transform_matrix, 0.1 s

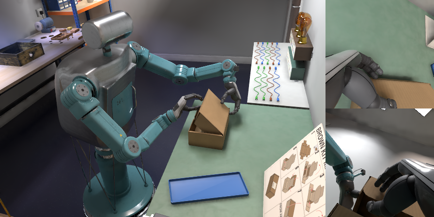R 494 156 886, 85 52 -11, 13 0 99, 33, tips 15 23 124, 21 71 125, 4 70 125. L 630 181 865, -25 -91 -33, -65 -10 76, 60, tips 15 -9 124, 21 -84 126, 4 -84 125. Base. Camera 806 -968 1582, -35 77 -52, 93 37 -8
right matrix: -0.514 0.132 0.847 0.494 0.855 0.001 0.519 0.156 0.068 0.991 -0.113 0.886; gripper: 0.033; thumb: 0.015 0.023 0.124; index: 0.021 0.071 0.125; middle: 0.004 0.070 0.125
left matrix: 0.721 -0.646 -0.251 0.630 -0.404 -0.097 -0.910 0.181 0.563 0.757 -0.331 0.865; gripper: 0.060; thumb: 0.015 -0.009 0.124; index: 0.021 -0.084 0.126; middle: 0.004 -0.084 0.125
base: 0.000 0.000 0.000

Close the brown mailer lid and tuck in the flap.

right matrix: -0.510 0.252 0.822 0.491 0.851 0.009 0.525 0.155 0.125 0.968 -0.219 0.880; thumb: 0.015 0.022 0.124; index: 0.022 0.071 0.125
left matrix: 0.685 -0.685 -0.249 0.627 -0.427 -0.100 -0.899 0.180 0.591 0.722 -0.360 0.864; gripper: 0.058; middle: 0.003 -0.082 0.125
